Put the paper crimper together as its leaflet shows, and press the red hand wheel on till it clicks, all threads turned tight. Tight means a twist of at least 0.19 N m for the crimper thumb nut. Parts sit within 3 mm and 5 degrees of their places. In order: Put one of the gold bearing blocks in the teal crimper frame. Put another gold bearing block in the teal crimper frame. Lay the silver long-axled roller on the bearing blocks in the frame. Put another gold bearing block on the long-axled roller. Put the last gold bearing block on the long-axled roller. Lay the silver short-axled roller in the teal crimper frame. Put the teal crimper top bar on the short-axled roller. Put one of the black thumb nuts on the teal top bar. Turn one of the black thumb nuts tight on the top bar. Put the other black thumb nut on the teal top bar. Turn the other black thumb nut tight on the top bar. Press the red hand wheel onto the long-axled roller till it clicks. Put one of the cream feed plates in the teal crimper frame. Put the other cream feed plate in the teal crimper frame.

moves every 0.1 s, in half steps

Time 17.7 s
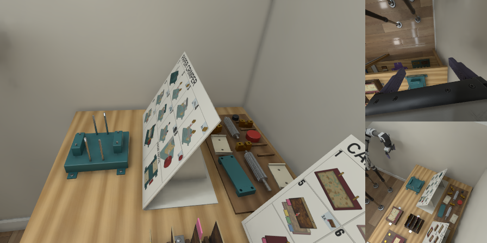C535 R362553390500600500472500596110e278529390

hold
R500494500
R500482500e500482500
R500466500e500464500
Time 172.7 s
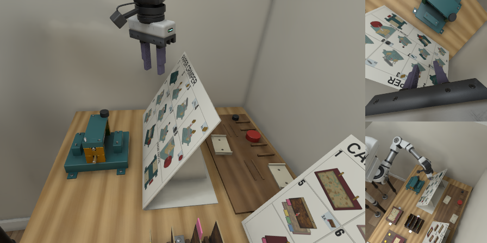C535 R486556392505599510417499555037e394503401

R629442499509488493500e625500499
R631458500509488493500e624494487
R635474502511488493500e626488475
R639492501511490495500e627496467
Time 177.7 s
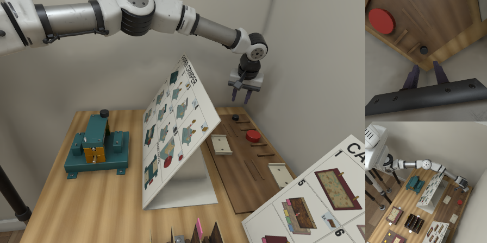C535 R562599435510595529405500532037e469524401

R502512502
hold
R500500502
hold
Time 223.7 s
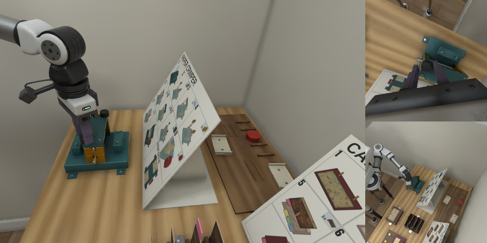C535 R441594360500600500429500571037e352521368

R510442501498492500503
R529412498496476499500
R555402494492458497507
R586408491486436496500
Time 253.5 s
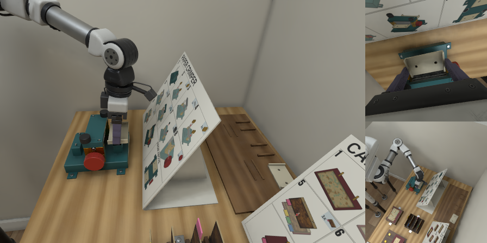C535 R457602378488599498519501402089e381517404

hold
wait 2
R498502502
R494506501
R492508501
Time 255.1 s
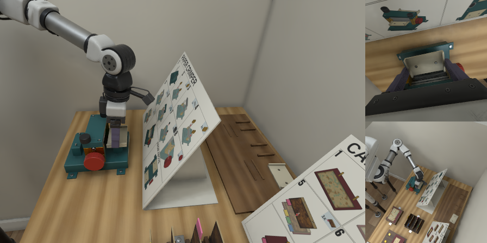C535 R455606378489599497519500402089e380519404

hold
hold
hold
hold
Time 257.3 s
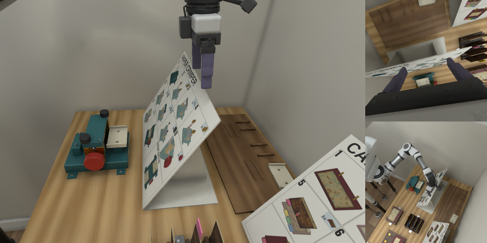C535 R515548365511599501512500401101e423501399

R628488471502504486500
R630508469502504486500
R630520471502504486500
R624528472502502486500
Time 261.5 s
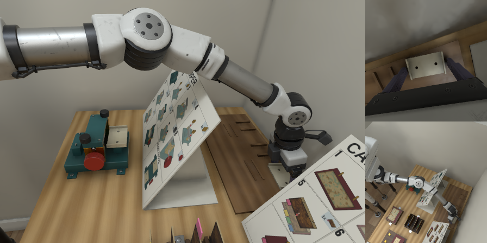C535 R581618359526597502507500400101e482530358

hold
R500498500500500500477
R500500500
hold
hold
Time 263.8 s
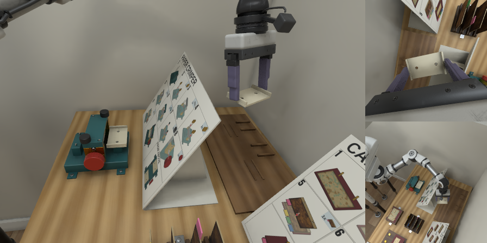C535 R537553361515596479416501446089e440503393

R381432510498568502500
R371452511497568504500
R363474512498568502500
R360490513500566502500
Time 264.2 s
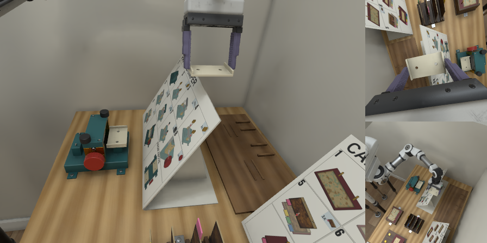C535 R512542364504597474401501490089e423504399

R360506513500564502500e403514524
R362520514498564502500e402518520
R364536514498566502500e404534518
R368548514500566502500e403528510
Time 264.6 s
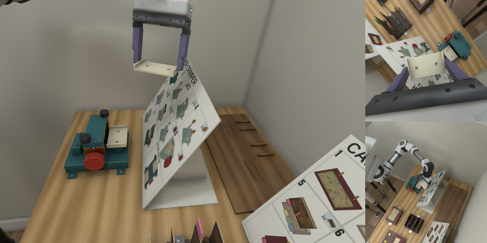C535 R484546366492597476406501534089e403508404

R375560513500564502500e405524502
R379568512498562502500e402514493
R381572512498562502500e401514487
R382574515500564502500e400498477
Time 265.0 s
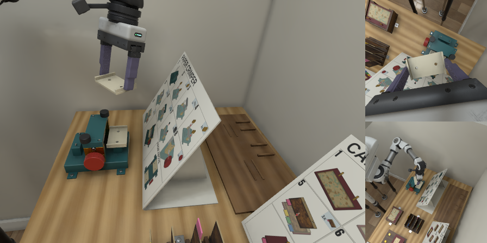C535 R459559369482597482430501571089e382512403

R385574513500564502500e403512475
R387576513500560502500e400514469
R395584512500556500500e406518464
R409594511500548500500e420528466
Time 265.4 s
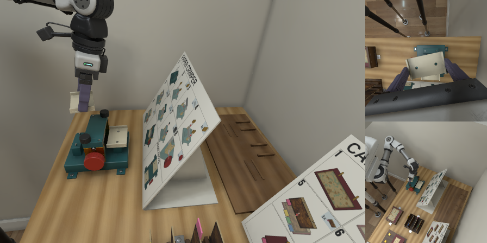C535 R436576372476597491466500594089e362515397

R443606505500532500500
R471610504500518500500
R490592500
R498564500
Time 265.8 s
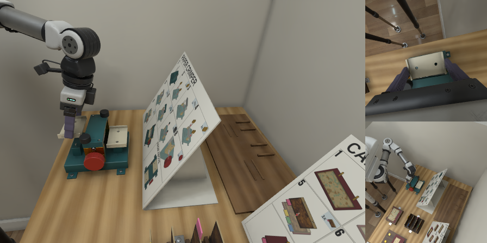C535 R427597373474596495481500598089e356525395

R500530498
R500510500
hold
hold
hold
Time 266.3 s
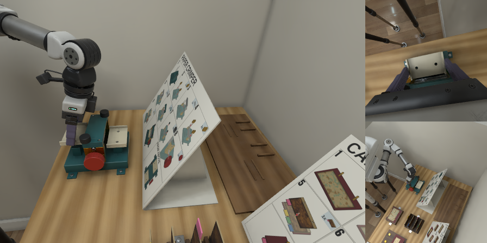C535 R427601373474597495481500598089e356527395

R504502501
R506508503
R506510503
R504510503
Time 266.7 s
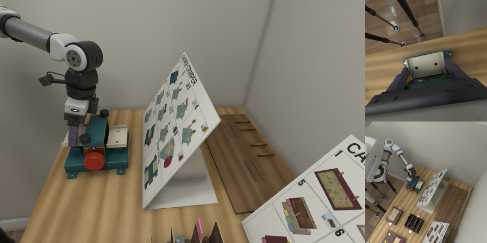C535 R428603374474597495481500598089e357528396

R502510500
R500512500
R500512500
R500510500
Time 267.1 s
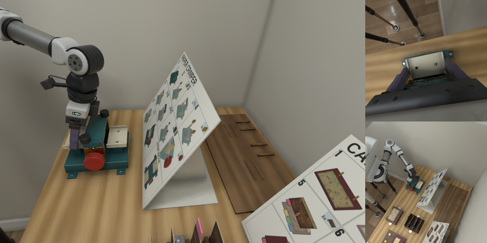C535 R428605374474597495481500598089e358529396

R500506500
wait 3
R500500500500500500515
hold
hold
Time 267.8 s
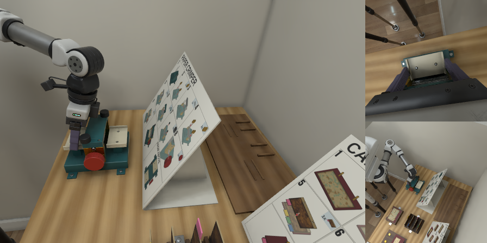C535 R428606374474597495481500598090e358529397

hold
hold
hold
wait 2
R500478500
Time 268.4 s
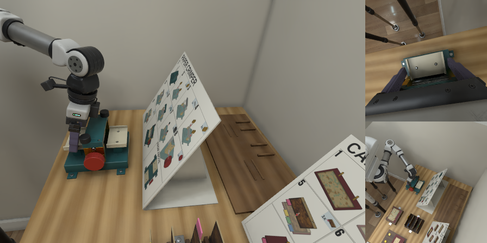C535 R428606374474597495481500598104e358529397

R500452500
R506422503
R514402504e503458496
R531394507e526452504
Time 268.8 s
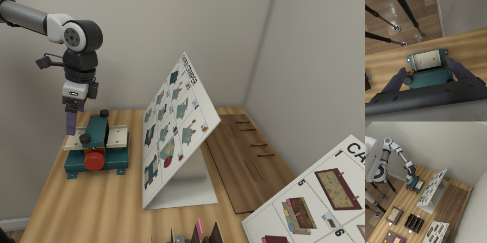C535 R430588374475597495481500598104e357522395

R547396509
R559406511
R561416511
R549438509
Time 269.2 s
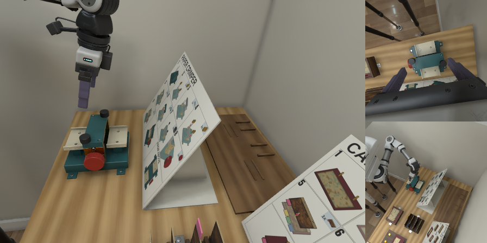C535 R442570376475597495481500598104e367512398

R535458507
R517480505
hold
hold
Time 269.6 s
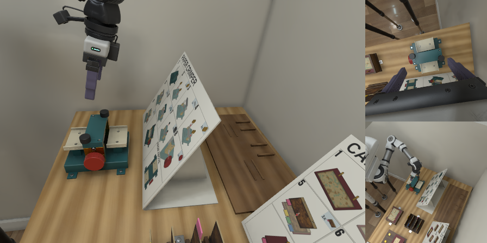C535 R445566377474597495481500598104e372510399

R500500500
hold
hold
hold
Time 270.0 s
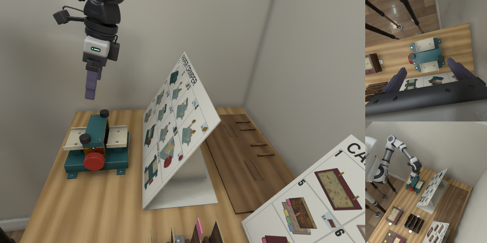C535 R445566377475597495481500598104e372510399

hold
hold
hold
hold
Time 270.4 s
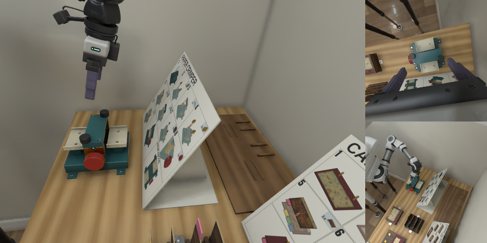C535 R445566377475597495481500598104e372510399

done
